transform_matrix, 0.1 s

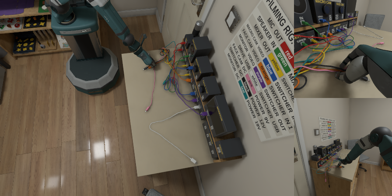R 461 548 26, -13 57 -81, 97 22 0, 8, tips 15 30 124, 15 63 125, 6 44 74. Base. Camera 1091 352 996, -37 10 -92, 17 98 4
matrix: -0.181 0.975 -0.132 0.461 0.789 0.223 0.572 0.548 0.587 -0.001 -0.810 0.026; gripper: 0.008; thumb: 0.015 0.030 0.124; index: 0.015 0.063 0.125; middle: 0.006 0.044 0.074
base: 0.000 0.000 0.000

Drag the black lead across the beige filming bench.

matrix: -0.181 0.975 -0.132 0.460 0.789 0.224 0.572 0.549 0.587 -0.001 -0.809 0.024; thumb: 0.015 0.030 0.125
